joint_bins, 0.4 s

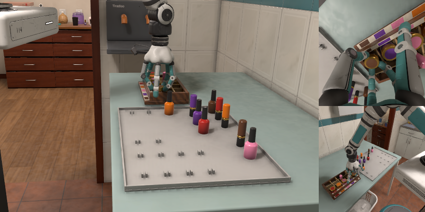R joints -38 48 102 1 30 19, 474 325 60, 0 0 -100, 95 31 0, 32, tips 0 -24 146, 95 -31 143, 14 19 146, -14 20 147, -89 -29 145. Torso joints 858. Base. Camera 569 -847 394, -7 94 -33, 100 9 3

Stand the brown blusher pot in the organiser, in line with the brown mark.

128 128 128 128 128 128 57 128 120 131 123 130 132 134 135 131 124 134 131 128 128 128 128 128 128 128
